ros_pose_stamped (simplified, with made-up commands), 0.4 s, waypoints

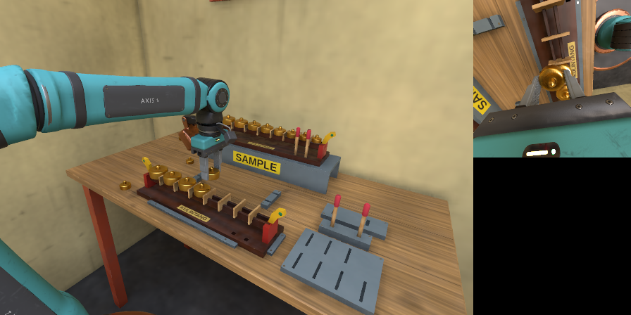R 430 136 138, 0 1 -100, -91 -41 -1, 46. Base. Camera 147 -459 479, 48 78 -41, 85 -52 1
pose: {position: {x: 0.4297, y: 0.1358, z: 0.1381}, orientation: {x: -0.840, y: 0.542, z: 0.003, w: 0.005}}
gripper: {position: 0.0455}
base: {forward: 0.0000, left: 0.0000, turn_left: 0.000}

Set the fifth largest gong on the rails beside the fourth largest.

pose: {position: {x: 0.4264, y: 0.0945, z: 0.1076}, orientation: {x: -0.840, y: 0.543, z: -0.001, w: 0.001}}
gripper: {position: 0.0361}
